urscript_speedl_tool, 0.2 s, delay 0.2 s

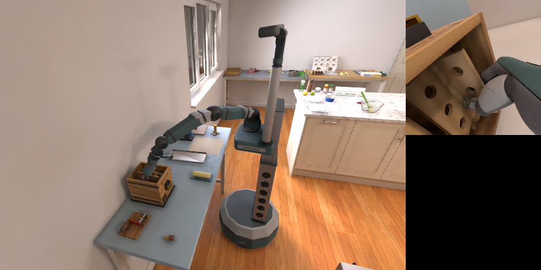R -362 766 836, -42 86 29, -33 16 -93, 3, tips 13 37 124, 21 54 126, 4 56 126. Base. Camera 908, -2 51 86, 100 4 0

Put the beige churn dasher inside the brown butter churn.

speedl(in_tool([0.013, 0.004, 0.019, 0.00, 0.00, 0.00]), a=5)
rq_move(255)
set_thumb([0.000, 0.000, 0.000])
set_index([0.000, 0.000, 0.000])
set_middle([0.000, 0.000, 0.000])
set_base([0.000, 0.000, 0.00])
